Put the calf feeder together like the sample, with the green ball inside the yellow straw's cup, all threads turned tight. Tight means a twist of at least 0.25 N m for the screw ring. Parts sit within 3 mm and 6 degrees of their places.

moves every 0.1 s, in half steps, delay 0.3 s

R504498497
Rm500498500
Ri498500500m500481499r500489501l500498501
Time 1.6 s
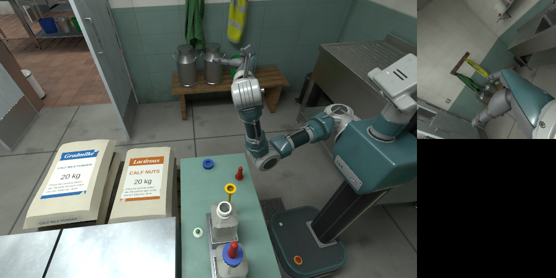C546 R513579421441503581581502559096t515488623i521606624m504606625r487607622l472604602e546655378

Ri496500500m500456485r500458494l502476507
Ri495500500m502444462r502436467l506446496
Ri496500500m502457456r503447447l507438468
Rm502480467r502475452l504460454
Rl502486464
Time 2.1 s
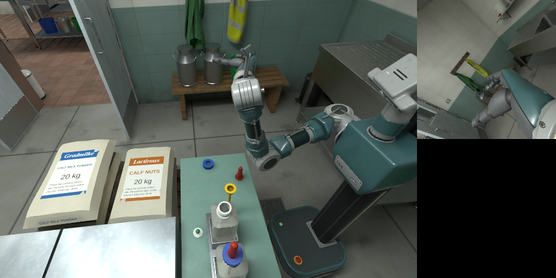C546 R513579421441503581581502559087t515488623i518605624m504575619r487580621l473591608e546655378

Rm500498493r500500493
Rm500500495r500500498l501500497
Rl501500498
R502498500500498502500r500500499l501500498
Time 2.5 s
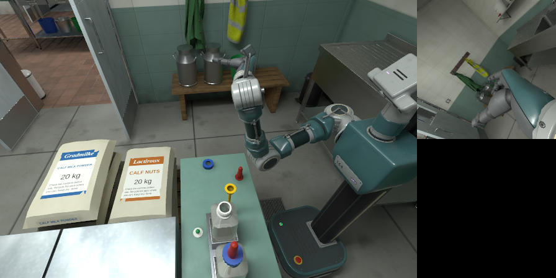C546 R513579421441503581581502559072t515488623i515605624m506543578r490540568l478538564e546655378

R498496500500494502500
R494492503503492504500l500500498e494500513
R492488501503488506500e490498522
R490484502503484507500e489498527
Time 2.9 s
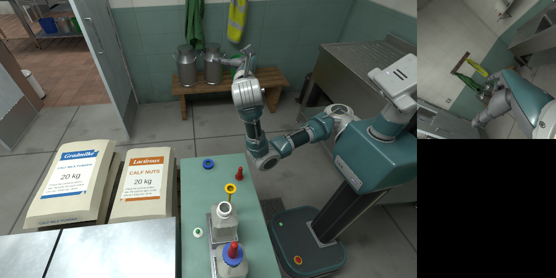C546 R512579421440503580580502560072t515488623i515605624m506544574r490540567l479538562e546655378

R487480498505480507500l500501499e489496527
R485474497507476507500e489500530
R480472494510472508500e488500535
R477470488512468508500e487500541
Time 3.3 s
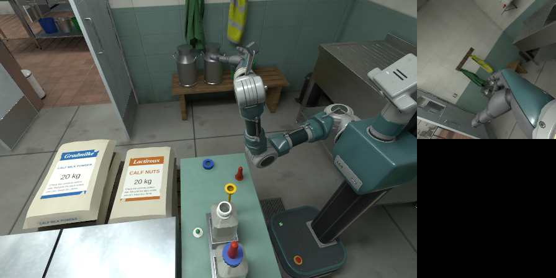C546 R510576422433499574574504567072t515488623i515605624m506544574r490540566l479538561e545655381

R476468482514466510500e486496545
R477464474518462507500e487496549
R477464464522460506500e488496553
R477466453523456506500e489498559
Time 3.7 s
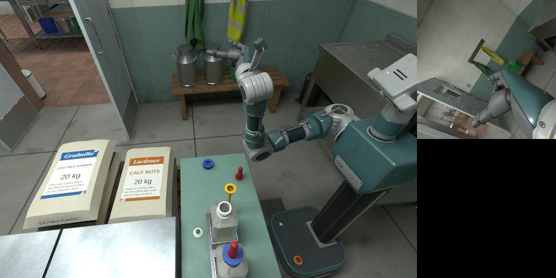C546 R504571420420490559559502580072t515488623i515605624m506544574r490540566l478539560e543654388

R477472443527454503500e491496559
R479478433530452498500e493498560
R481486420532452496500e494492564
R483498412535452493500e496490566
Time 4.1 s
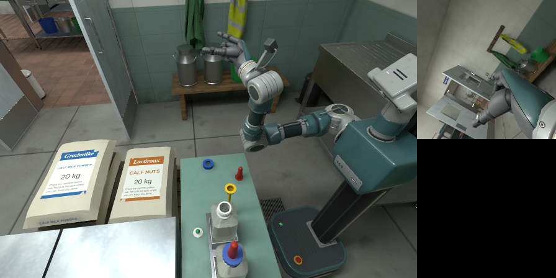C546 R497563410406479528531490595072t515488623i515605624m506544574r490540566l478539560e540653402

R484514405537450491500e499494571
R489532400540450486500e503496571
R493548400541450480500e505494572
R500568400540452476500e508494574
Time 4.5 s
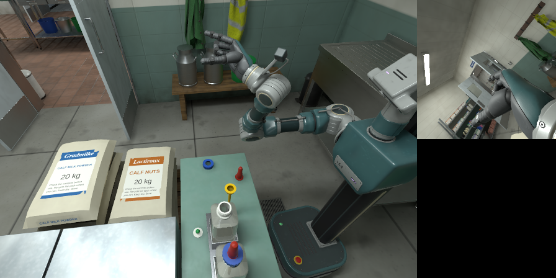C546 R493563391402481491498467594072t515488623i515605624m506544574r490540566l478539560e539651414

R505586406540452472500e511490571
R507602417541454470500e516494574
R508612435539458468500e521492579
R508622456536460465500e526496587
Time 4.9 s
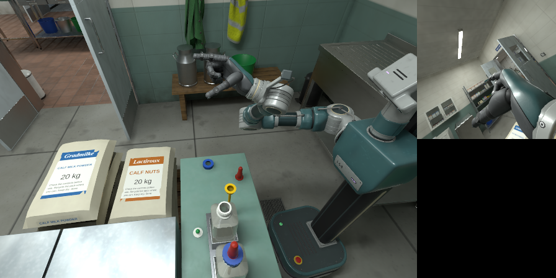C546 R492577371410503457463446575072t515488623i515605624m506544574r490540566l478539560e540650428

R509624472532462463500e533492587
R515626485527466460500e537492587
R524626496521470459500e540492582
R531622504517472458500e540498574
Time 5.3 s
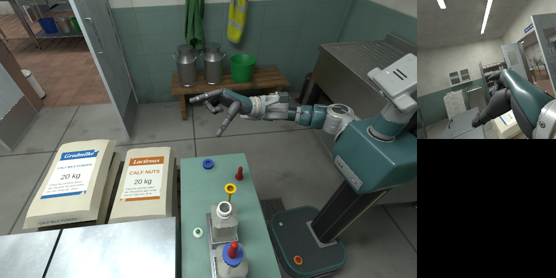C546 R494602360429535439432443547072t515488623i515605624m506544574r490540566l478539560e545649444

R536614509513476459500e541496568
R541602513511478459500e542492563
R543590514507482462500e541490557
R542580517504486465500e538496548
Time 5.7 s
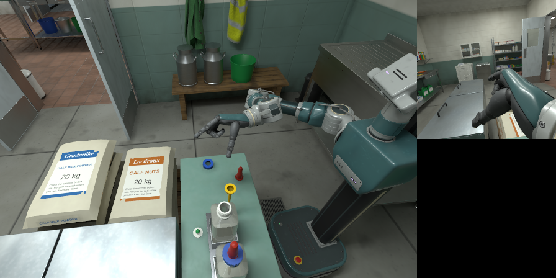C546 R500627360455559433412461526072t515488623i515605624m506544574r490540566l478539560e553648459

R540568517502488467500e534498540
R537556515501490471500e531498533
R535546512501494475500e526496530
R528534509501496482500e520494521
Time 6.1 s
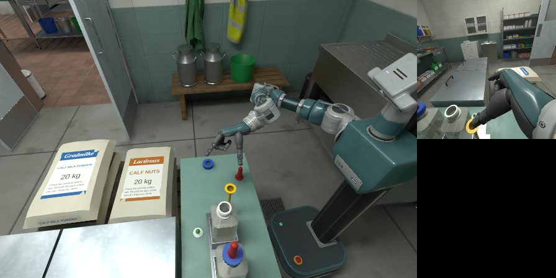C546 R509645364478569432402484515072t515488623i515605624m506544574r490540566l478539560e560646469

R522522506499496486500e517496517
R515516505500498490500e512500512
Re507496507
hold
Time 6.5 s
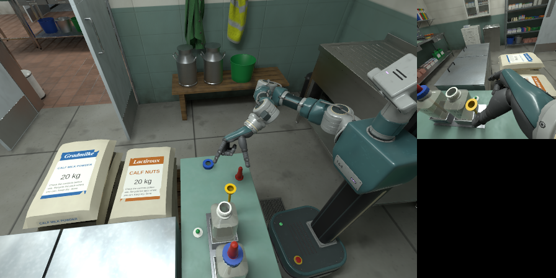C546 R515653366490572431401498512072t515488623i515605624m506544574r490540566l478539560e564646473

hold
hold
hold
hold
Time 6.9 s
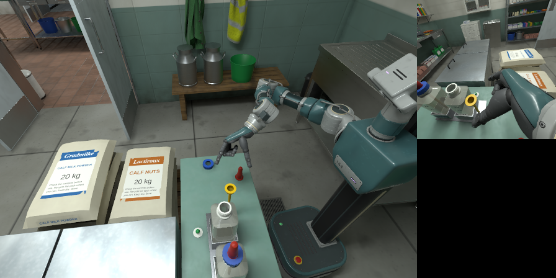C546 R516653367492572431401500511072t515488623i515605624m506544574r490540566l478539560e565645474

R506498497
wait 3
R500510490t500503501i500492502
R497520482500498500500t500509501i500486501
R494528477t500511501i500484501
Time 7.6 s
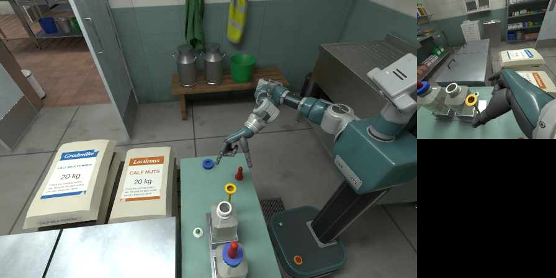C546 R516653367492572431401500511072t515488623i515605624m506544574r490540566l478539560e565645473

R494526477t500511501i500488500
R498526476t500511500i500489500
R499526476t500512500i500494500
R498526476t500511500i500495500
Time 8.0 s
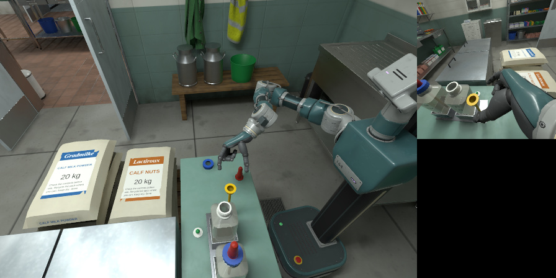C546 R515658363493572431401500510053t515499624i515589625m506544574r490540566l478539560e563647471

R498524476i500492500r500500499l500500499
R498524476t499500500i500499500
R499524476t500502500i500497500
R499524476t500501500i500503500l501500500
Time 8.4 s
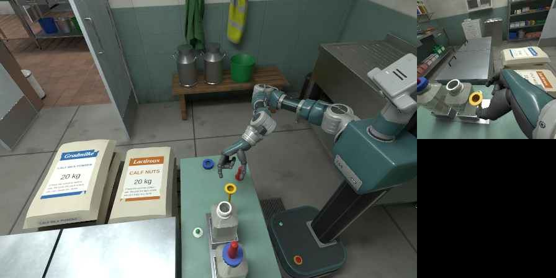C546 R514663358493572431401500510036t515511625i515581625m506544574r490540566l478539560e560650468

R501526473r500500501
R499524476
R500520478
R501512486
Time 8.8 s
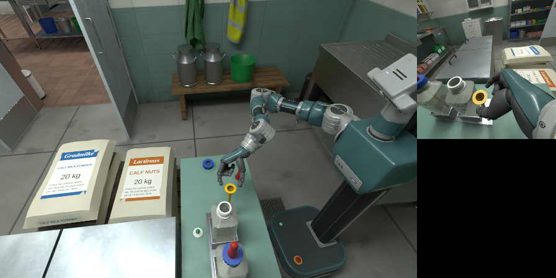C546 R513669353493572431401500510035t515512625i515580625m506544574r490540566l479539559e557654464

hold
hold
hold
hold
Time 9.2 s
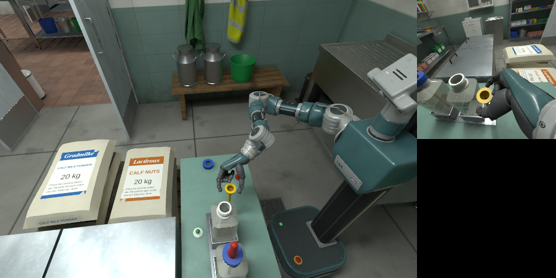C546 R513672350493572431401500510035t515512625i515581625m506544574r490540566l479539559e556656461

Rt500503500i500497500
Rt500505500i500495500
hold
Rt500505500i500495500
Rt500504500i500495500
Rt500504500i500495500
Rt500504500i500495500
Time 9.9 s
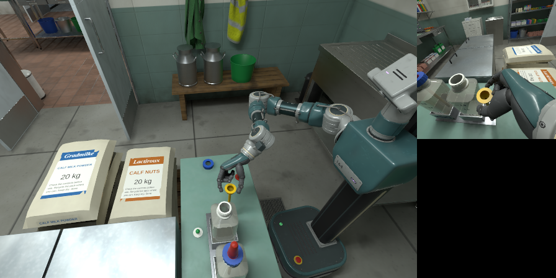C546 R513672351493572431401500511029t515516625i516577625m506544574r490540566l479539559e556655461

Rt500505500i500495500
Rt500505500i500495500
Rt499505500i499495500
Rt500501500i500499500
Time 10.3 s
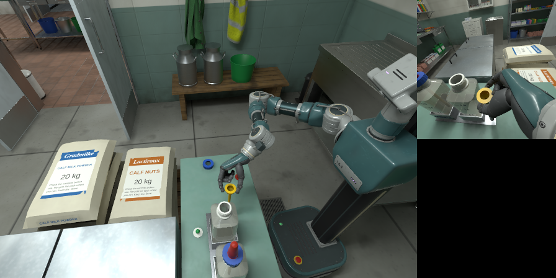C546 R513672351493572431401500511021t515521625i516571626m506543574r490540566l479539559e556655461

Rt500505499i500495499r500500499
Rt501509498i501491498m500500497r500500497l500500498
Rt501512497i501488497
Rm500500497r500500497l501500497
Rt501512497i501487496m500500497r500500497
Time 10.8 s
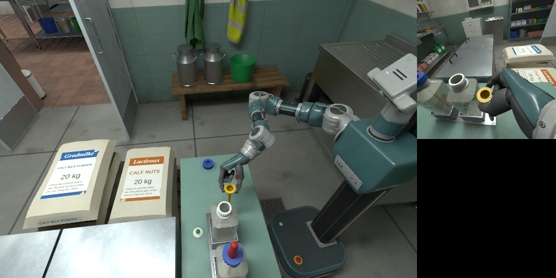C546 R513672351493572431401500511016t515525625i515568626m506544573r490540565l479539559e556655461

Rt501508499i501491498m500500497r500500497l501501498
Rt501505499i501494499m500500497r500500497l500500498
Rm500500497l500500498
Rr500501498l500501498
R502488500
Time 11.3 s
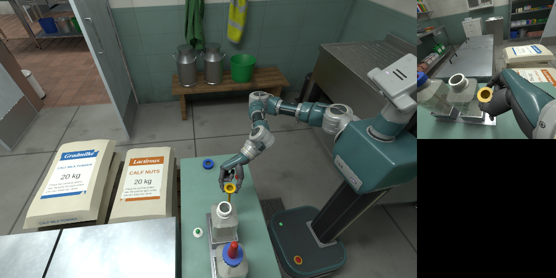C546 R513672351493572431401500511016t515525624i515567625m506544569r490540561l479540556e556655461

R502470500
R502448498
R504430497e491464496
R502418498e488458492
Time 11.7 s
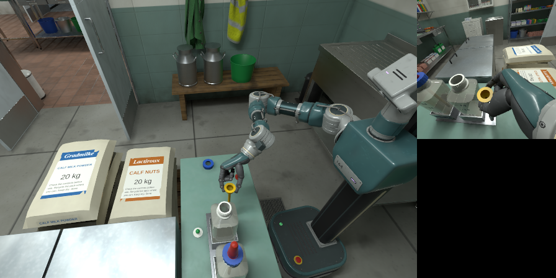C546 R513669351493572431401500511016t515525624i515568626m506544566r490540559l479541553e555654461

R502414498e488458490
R504414497e490460488
R504410497e490454488
R501404496500502500500
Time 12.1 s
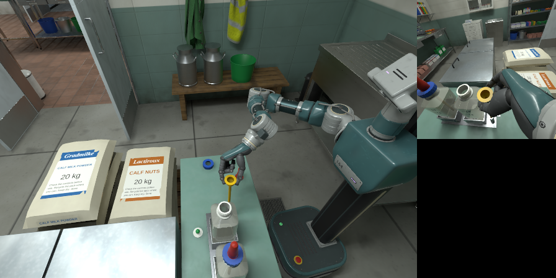C546 R513656351493572431401500511016t515525624i515568626m506544566r490540559l479541553e554649460

R501398494500506500500
R500386488500508502500
R500388480500508502500
R496390470500508500500
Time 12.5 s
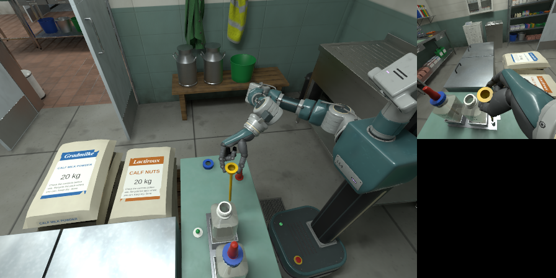C546 R512635350492572431401500512016t515525624i515568626m506544566r490540559l479541553e550637455

R493392461500510500500e486426436
R491404451500512500500
R489422439500512502500
R487454433500510500500
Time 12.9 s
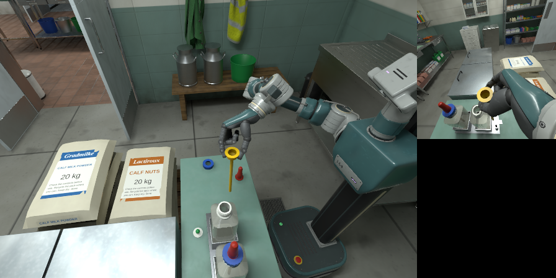C546 R511613345488572432402500518016t515525624i515568626m506544566r490540559l479541553e546624443

R486486436500510500500
R488512449500508500500t500506499i500493498r500501500
R494524469500506502500l500500501
R499522486
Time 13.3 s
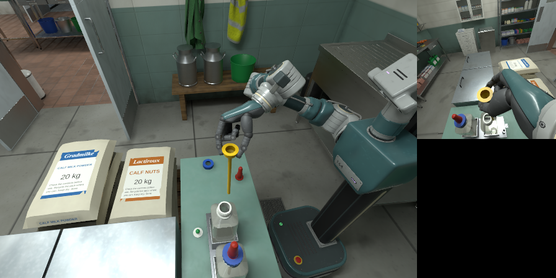C546 R508602333483572433403501525016t515525624i515568626m506544566r490540559l479541553e544614428

R503514495i501494499
hold
hold
hold
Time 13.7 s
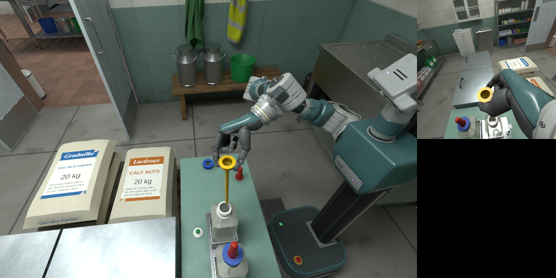C546 R506607329481572434404500528016t515525624i515567625m506544566r490541559l478541554e543615425

R499514494
R494532491
R495554493e494528509
R501566496e493536518
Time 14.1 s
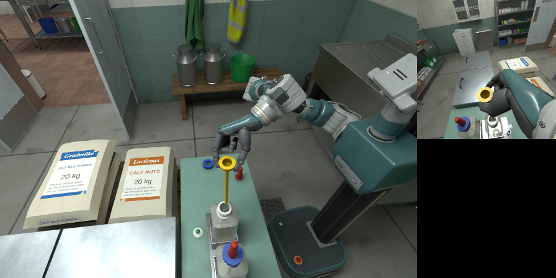C546 R506607329481572434404500528016t515525624i515568625m506544566r490541559l478541554e543616425

R506580501e494542522
R509592502e494550523
R507598503e495556527
R509598502e496558523
